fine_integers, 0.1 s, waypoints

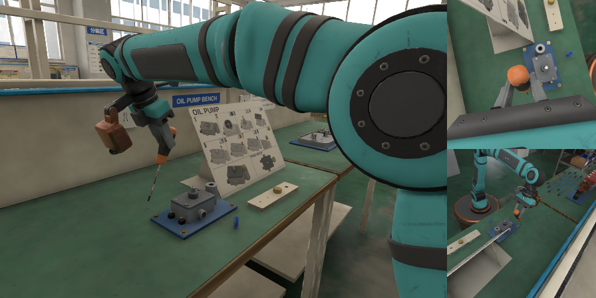R 796 -281 200, -6 -44 -89, -99 13 0, 33. Camera 289 212 390, 53 -80 -28, -83 -56 4
79636,-28068,19952,18208,-20703,4269,3303

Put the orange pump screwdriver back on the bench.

82716,-22885,15871,20117,-22685,1310,1524
